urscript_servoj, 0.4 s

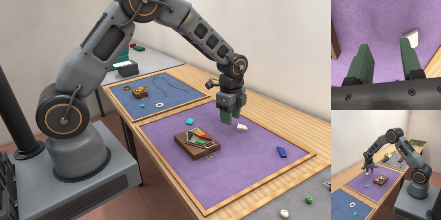R joints 11 40 95 -1 46 -112, 543 -95 62, 0 -1 -100, 98 19 -1, 40. Torso joints 532. Base. Camera 21 -557 477, 44 76 -47, 83 -55 -11
servoj([0.1927, 0.6947, 1.6561, -0.0089, 0.7944, -1.9482])
rq_move(145)
set_torso([0.532])
set_base([0.000, 0.000, 0.0000])

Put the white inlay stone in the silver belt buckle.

servoj([0.1959, 0.8545, 1.4405, -0.0018, 0.8458, -2.0172])
set_base([0.000, 0.000, 0.0005])
